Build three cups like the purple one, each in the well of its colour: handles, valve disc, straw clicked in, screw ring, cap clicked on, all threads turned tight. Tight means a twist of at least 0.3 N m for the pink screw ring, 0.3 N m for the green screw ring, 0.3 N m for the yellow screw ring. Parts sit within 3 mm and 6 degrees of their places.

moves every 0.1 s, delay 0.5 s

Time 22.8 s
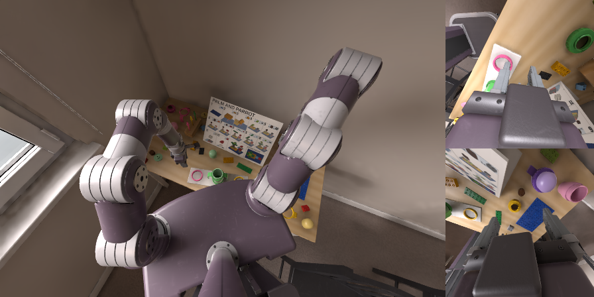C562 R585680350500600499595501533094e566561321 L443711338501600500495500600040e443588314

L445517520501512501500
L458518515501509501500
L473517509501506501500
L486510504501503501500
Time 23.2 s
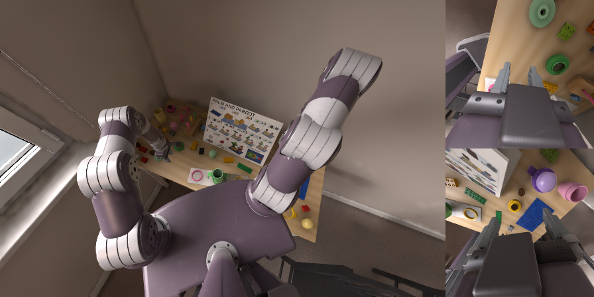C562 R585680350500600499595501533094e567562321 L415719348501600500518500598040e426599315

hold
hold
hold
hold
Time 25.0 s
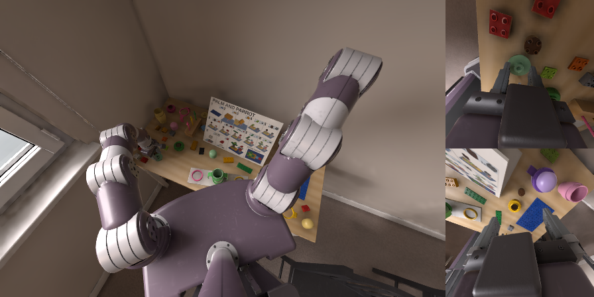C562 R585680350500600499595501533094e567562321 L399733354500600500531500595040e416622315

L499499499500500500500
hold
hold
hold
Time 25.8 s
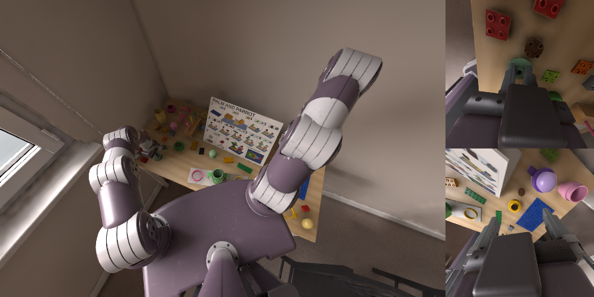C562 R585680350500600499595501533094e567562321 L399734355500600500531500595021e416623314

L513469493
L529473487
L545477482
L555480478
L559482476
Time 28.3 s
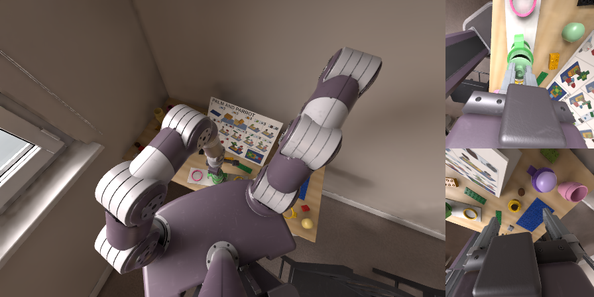C562 R584680350500600499595501533094e566561322 L494702318500600500531500595021e481579299

L499502499493500503500
L499503499493500503500
L500503499492500504500
L500503499491500505500
L499502499493500505500
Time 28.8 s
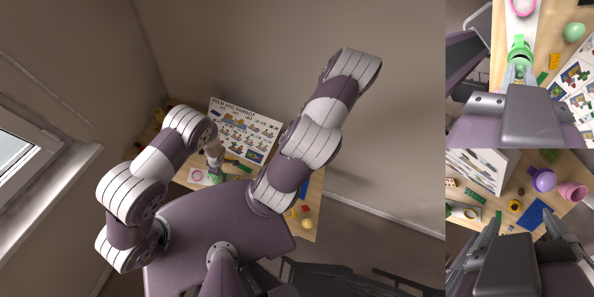C562 R584680350500600499595501533094e566561322 L494702318499600498531502595021e481580300

L499502499
L500502500
L501501501
L502500502
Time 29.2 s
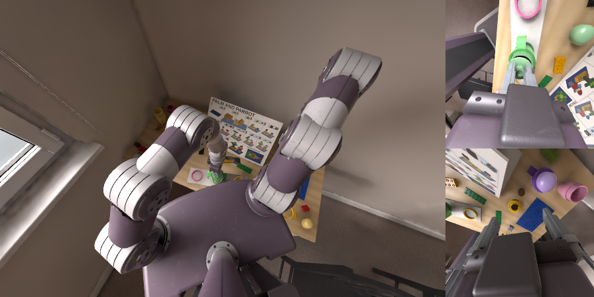C562 R584680350500600499595501533094e566561322 L494703318494599486530515594021e483584303

L502499502
L501500501502500498500
L500501500506500496500
L498502498509500494500
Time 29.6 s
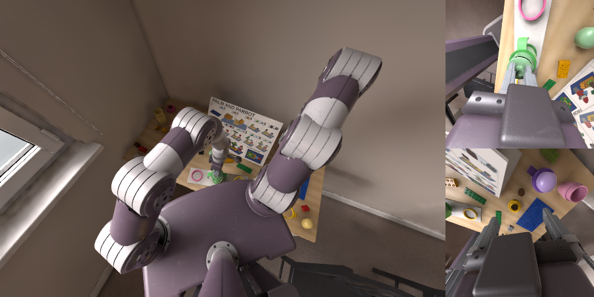C562 R584680350500600499595501533094e566561322 L494705319490598482530520593021e484586304

L498502497510500494500
L498502497509500494500
L498502497507500495500
L498502497505500497514
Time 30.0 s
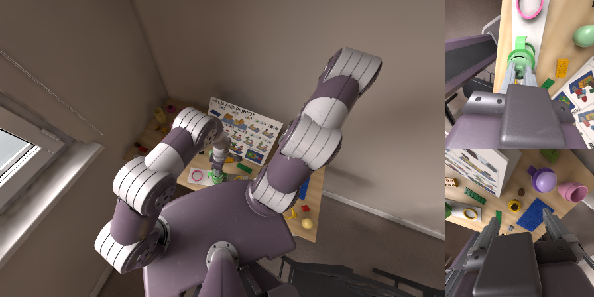C562 R584681350500600499595501533094e566561321 L495705320493599485530516594021e483586303

hold
hold
hold
hold
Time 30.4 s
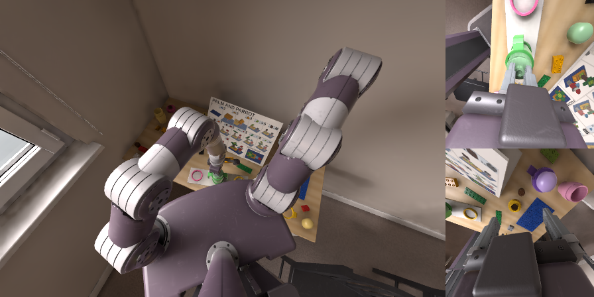C562 R584680350500600499595501533094e566562322 L495706319501600497531503595021e482583301

hold
hold
hold
L499499498
hold
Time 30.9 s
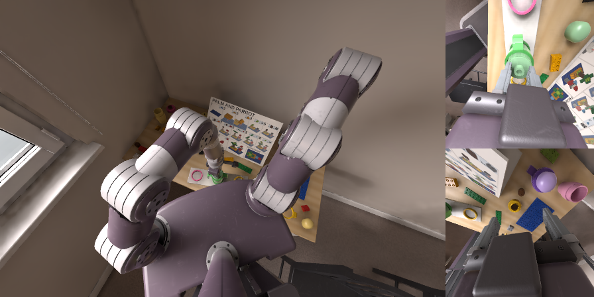C562 R584680350500600499595501533094e566561322 L494707319502600500531499595035e482583301

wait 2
R510502501500501500480 L497489498
R523505504500503500500 L492479497500501500500
R536509506500504500500 L479477494501505500500
R546511508501506499500 L465481490500509500500
R551513510501506499500 L452485487500511500500
R553514511501506499500 L444488485500513501500
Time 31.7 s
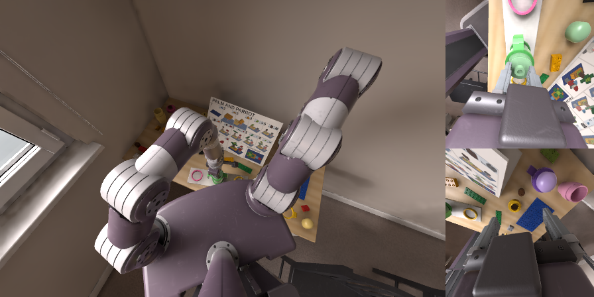C562 R585681350500600499595501532093e567562322 L494706318502600500531499595035e481581300

R553516510500506499500 L441489483500514501500
R552519510501507499500 L440490483500514501500
R545526508501506499500 L440490483500513501500
R537532507501504498500 L440490482500513501500
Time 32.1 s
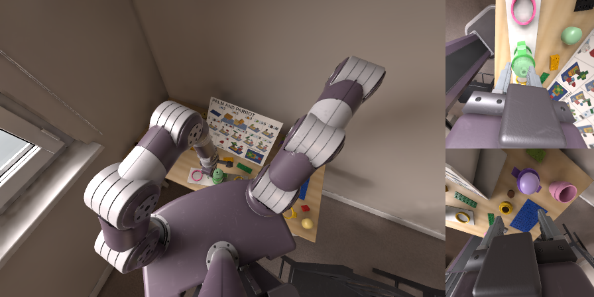C562 R604686354499600499597501525074e578571324 L480697315503600500541498591035e470572298

R526530505501503498500 L440491482500514501500
R516523503 L440491482500514501500
R508512501 L439491482500513502500
R502504499 L439491483500513502500
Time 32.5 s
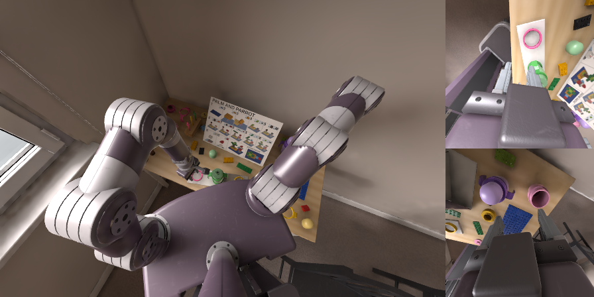C562 R624693358499600500599501517074e590588325 L459693310502600501557498582035e452567292

L440490483499514502500
L440490483499514502500
L440490484500514501500
R500499499500501500500 L440490485500514501500
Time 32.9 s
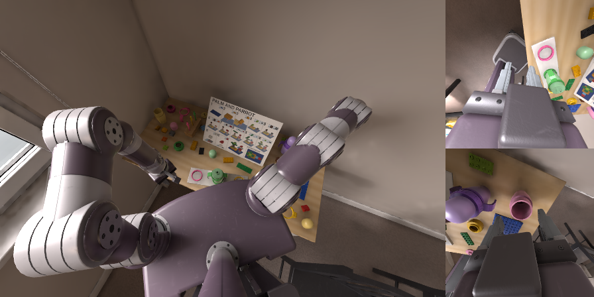C562 R633705361499600500599501513074e594602326 L434688303503600501572497569035e434563284

L441490489499513502500
L444490493499512502500
L454492497499510502500
L466495499500507501500
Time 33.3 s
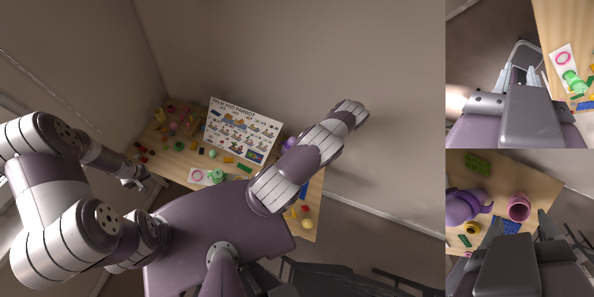C562 R634706361500600500599500513074e595602326 L409684297502600501584498554035e420561276

L481497499500504501500
hold
hold
hold
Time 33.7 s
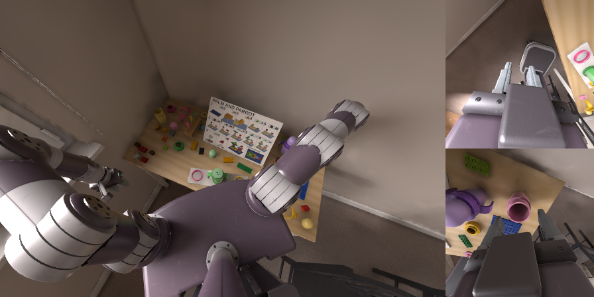C562 R634706361500600500599500512074e595602326 L386680293501600501593499537035e410562272

L499500499
R499498499
R499497499 L499500500
L499500500
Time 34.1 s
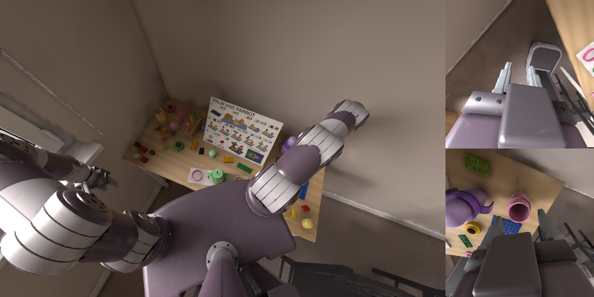C562 R634706361500600500599500512074e595602326 L379679293500600500595500532035e408562272

hold
hold
R498509498
R497520497
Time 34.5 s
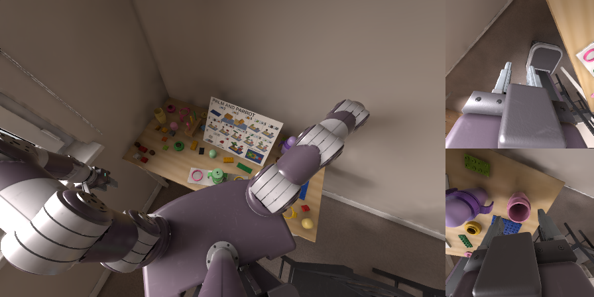C562 R634705361500600500599500512074e595602326 L379679293500600500595500532035e408562272

R498524497
R499522498
R499513499
R500504499
hold
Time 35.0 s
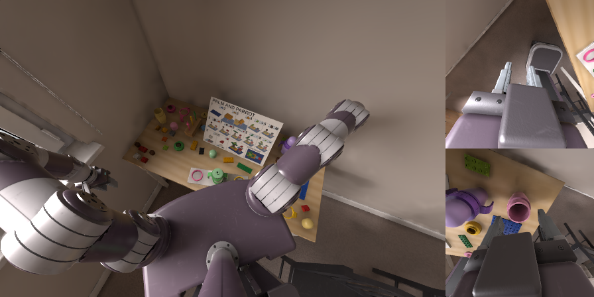C562 R634710360500600500599500512074e595605326 L379679293500600500595500532035e408562272

R499498499500500499460
R499498499500500500460
R499499499500500500460
R500499499500500500490
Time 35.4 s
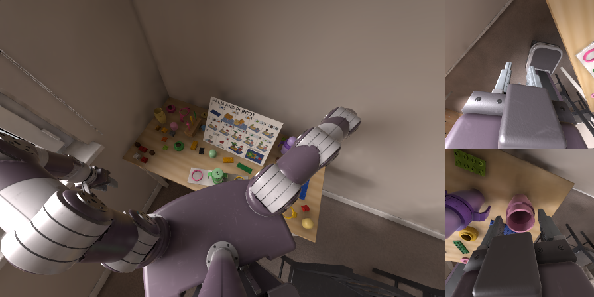C562 R633716360500600500599500512074e595611326 L379679293500600500595500532035e408562272

R500499499500500500490
R500499499500500500490
hold
hold
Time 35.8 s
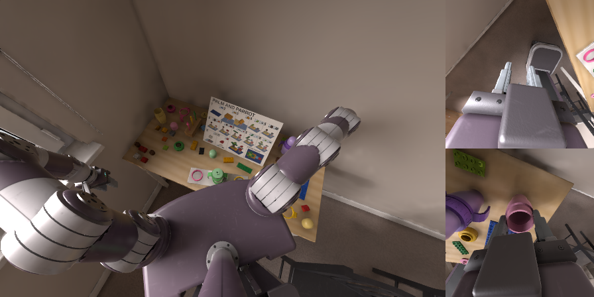C562 R634716360500600500599500512055e595611327 L379679293500600500595500532035e408562272

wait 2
R499485499
R499469499
R496453498
R490443496
R483437494
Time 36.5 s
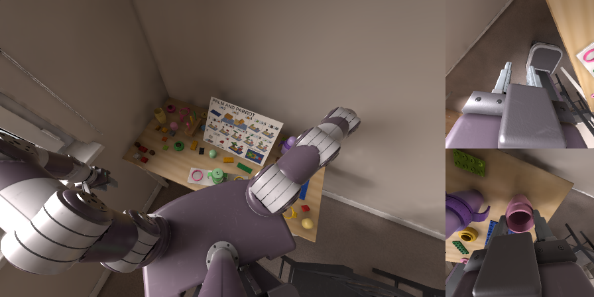C562 R634716360500600500599500512055e595611327 L379679293500600500595500532035e408562272

R477439492
R471444490
R465450489
R456465487
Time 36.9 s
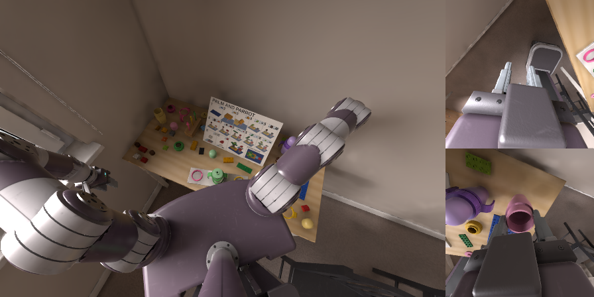C562 R632699359501600500599499512055e593594325 L379679293500600500595500532035e408562272

R447479484
R440491482
R437497481
R437501480
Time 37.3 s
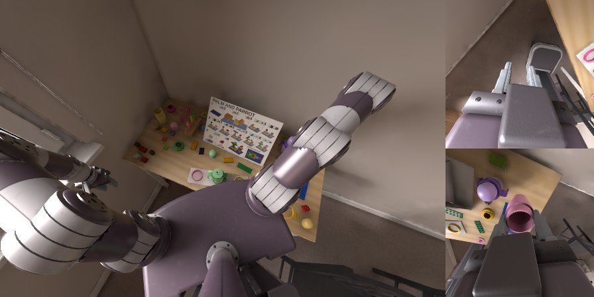C562 R621675356501600500599499512055e583570320 L379679293500600500595500532035e408562272

R437503480
R437503481 L500500499
R436503481
R436504481
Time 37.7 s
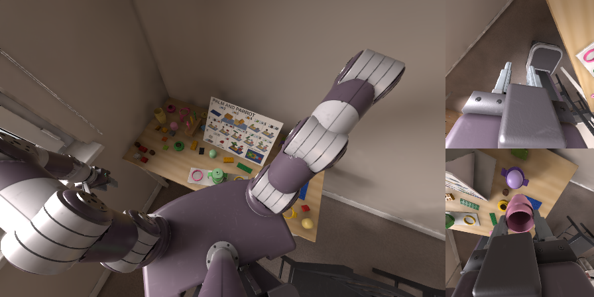C562 R594670348501600500599499512055e569557316 L379679293500600500595500532035e408562272

R436504482
R436503484
R436503487
R435504488
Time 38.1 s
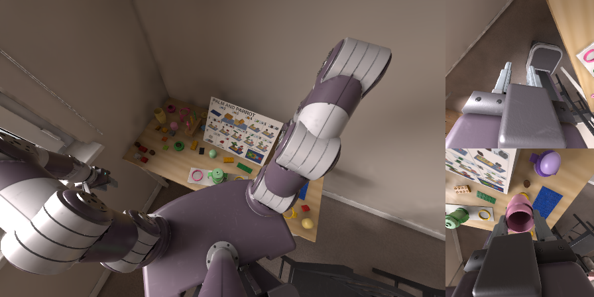C562 R567672341502600500599498512055e556552313 L379679293500600500595500532035e408563272

R435504489
R434504489
R434503489500499503500
R435503489
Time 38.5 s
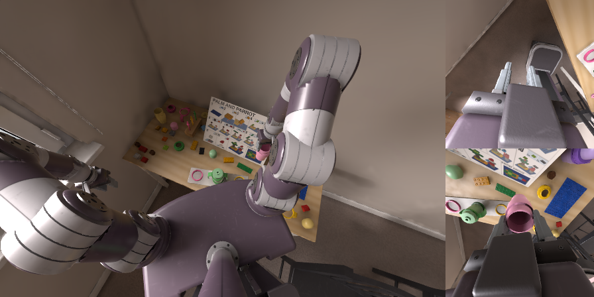C562 R544673335502600500599498512055e540550312 L379679293500600500595500532035e409563272

R435503489500500502500
R435504489
R436505489
R442509490
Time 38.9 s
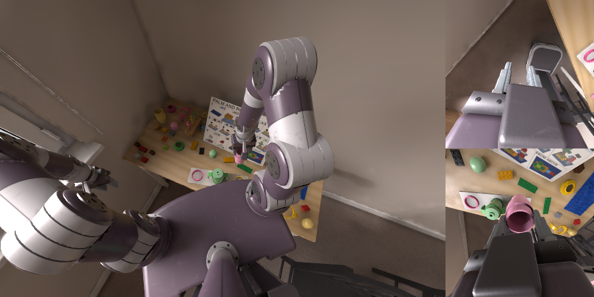C562 R513675331502600500599498513055e523551311 L379679293500600500595500532035e409563272

R450514491
R459522493
R465531494
R471543495
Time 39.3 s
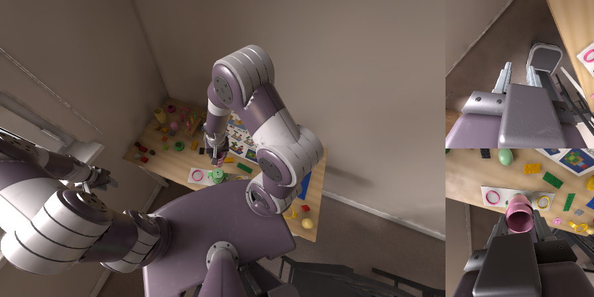C562 R489677327502600501599498513055e506555308 L379679293500600500595500532035e409563272

R477550496
R486545497
R494534498
R498518499
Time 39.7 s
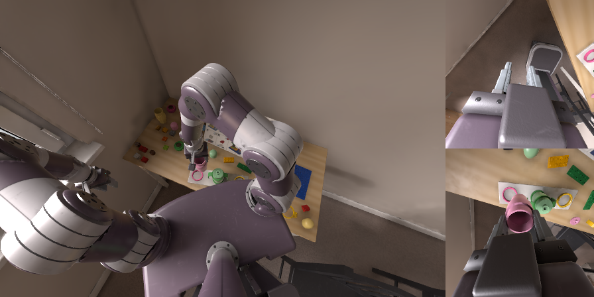C562 R469689324501600501599499513055e492565308 L379679293500600500595500532035e409563272

R500506499500500501500
hold
hold
hold
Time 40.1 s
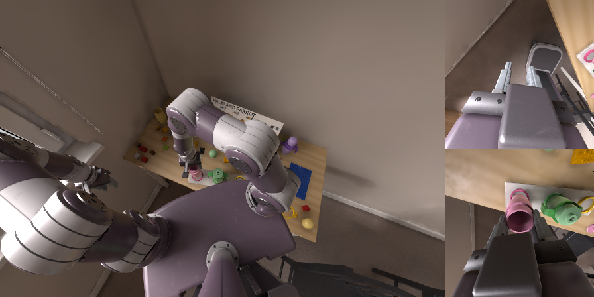C562 R464705323501600500599499513055e483581311 L380679293500600500595500532035e410562272

hold
R502499500
R503500500
hold
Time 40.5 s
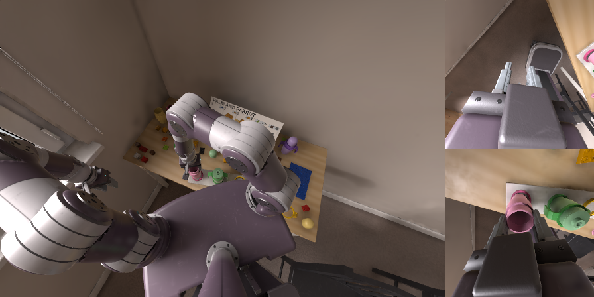C562 R464707323500600500599500513055e482583312 L379679293500600500595500532035e409562272

hold
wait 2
R502501499
R503502498
R504502498501500500500
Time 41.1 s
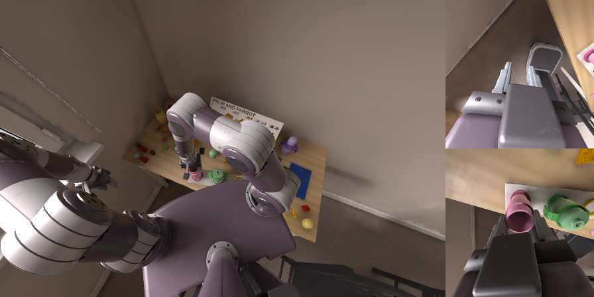C562 R464707323500600500599500513055e482583312 L379679293500600500595500532035e409562272

R503503499
R502504499
R501505499
R501505500
R501504500
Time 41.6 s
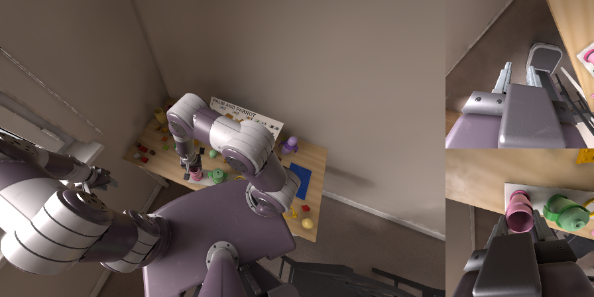C562 R465708323501600501599499513055e482583312 L379679293500600500595500532035e409562272

R501504500
R501504499
R501504499
R501503499500500500513
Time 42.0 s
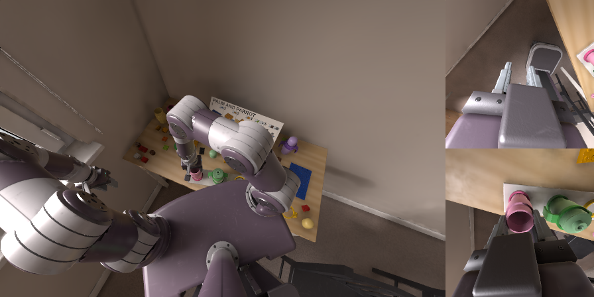C562 R465710323501600501599499513055e481586312 L379679293500600500595500532035e409562272

hold
hold
R501499500
hold
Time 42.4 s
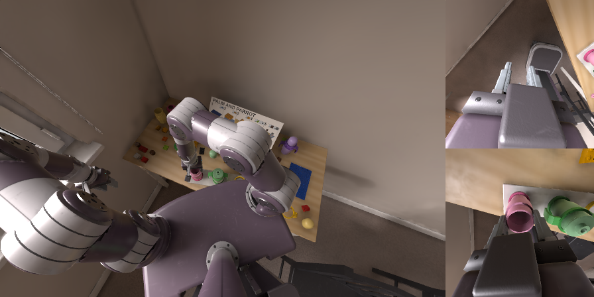C562 R465713323501600501599499513055e480587312 L379679293500600500595500532035e409562272

hold
R501488499
R503476499
R512471501500499500500
R524472503
R539475505500498500500
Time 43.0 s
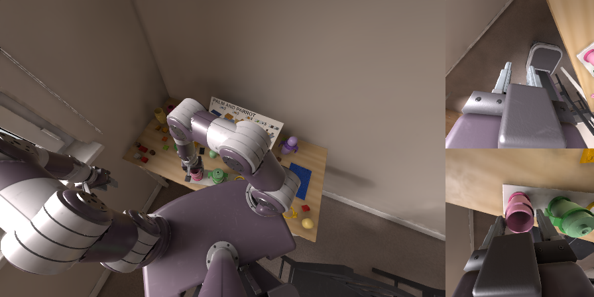C562 R465713323501600501599499513068e480588312 L379679293500600500595500532035e409562272

R551477507500497500500
R557479509500497500500
R559480509500497499500
R559480508500497499500
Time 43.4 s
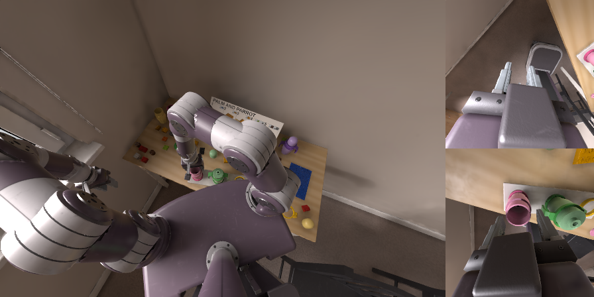C562 R468704324500600501599499514068e486577312 L380679293500600500595500532035e409562272

R559480508499497499500
R559479509499497499500
R558479510500497499500
R558478511500497499500
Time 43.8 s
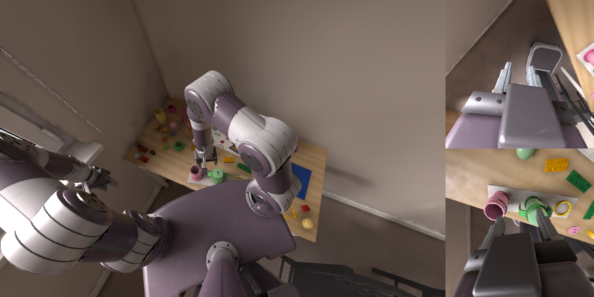C562 R492693327499600501598500518068e501567317 L379679293500600500595500532035e409563272

R557478509500497498500
R546482508
R533486507500499499500
R526489506500499499500
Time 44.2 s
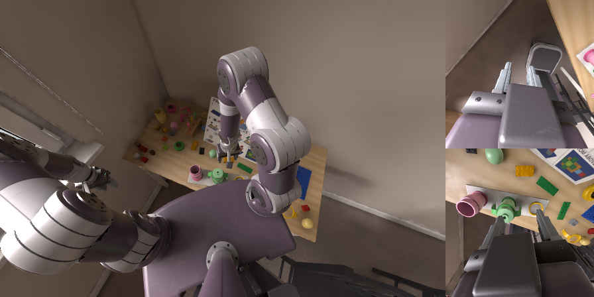C562 R513686330499600500598501522068e520558323 L379679293500600500595500532035e409563272

R525490505
R529487508500498499500
R539482515500497500500e524490482 Le502501499
R543478525499497500500e523492475
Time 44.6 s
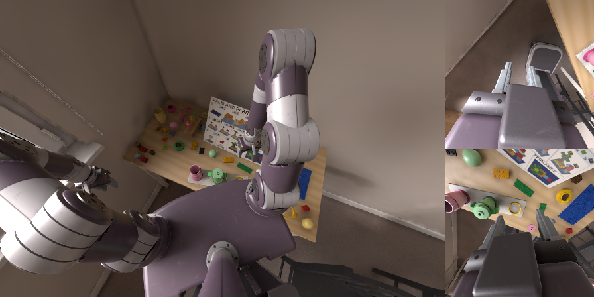C562 R535678334499600500597501526068e535551325 L379679293500600500595500532035e408563272

R537475536499497502500e516495480
R529476541500497500500
R519485535500498499500
R511490525
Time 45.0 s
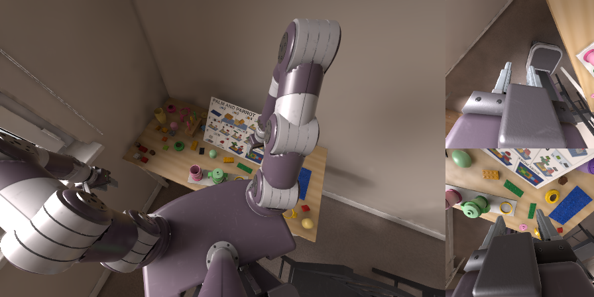C562 R545677336501600500596499528068e545550324 L379681293500600500595500532035e408564272

R505496511
R502498502
hold
hold
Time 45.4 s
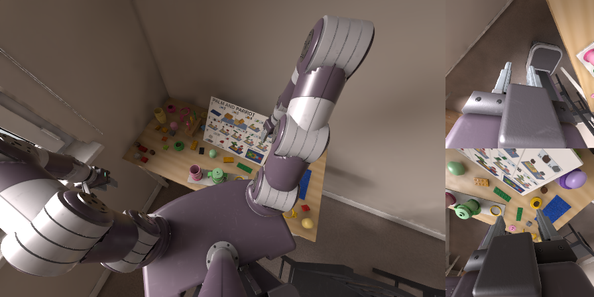C562 R559665352499600500595501532068e550547320 L379679293500600500595500532035e409563272

hold
hold
hold
R499500499
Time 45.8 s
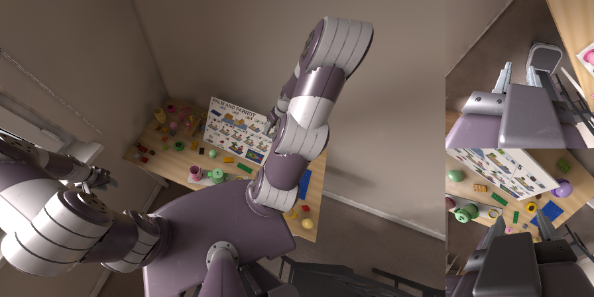C562 R561664355500600500595500532068e550547320 L379679293500600500595500532035e409563271

hold
hold
hold
B500500499
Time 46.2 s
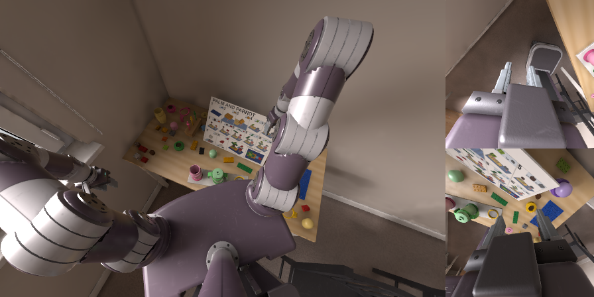C562 R561664355500600500595500532068e550547320 L379679293500600500595500532035e409563271

B500502495
B499506488
B499510480
B499513472
B499516465
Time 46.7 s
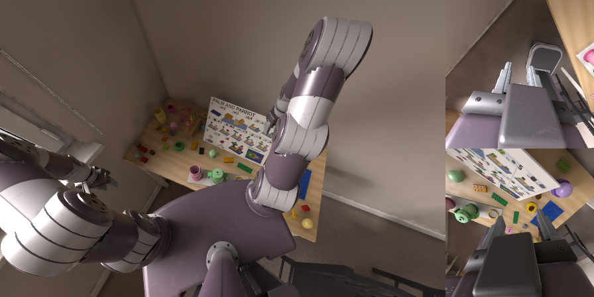C562 R560664355500600500595500532068e550547320 L379679293500600500595500532035e409563272

B498519458
R500499499 B498522452
B499525446
B499528440
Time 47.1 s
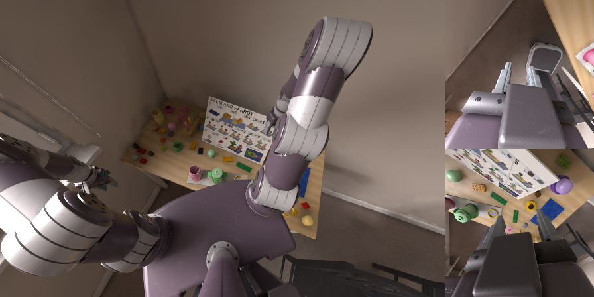C562 R560665355500600500595500532068e550547319 L379679293500600500595500532035e408563272

B498530435
B498532430
B499534426
B499536422
